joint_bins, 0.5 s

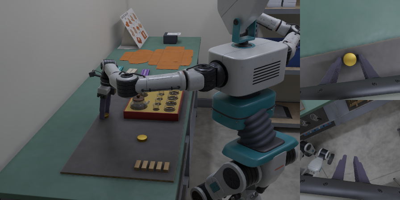R joints 98 70 -73 104 -81 113 22, 405 -377 183, 0 0 -100, 25 -97 0, 24. L joints 88 68 -90 85 -99 83 -120, 510 480 25, 13 11 -99, 67 -74 0, 57. Torso joints 271. Base. Camera -924 1153 802, 76 -50 -41, -56 -82 -3

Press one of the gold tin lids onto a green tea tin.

128 128 128 128 128 128 128 47 130 128 129 128 128 131 128 65 128 128 128 128
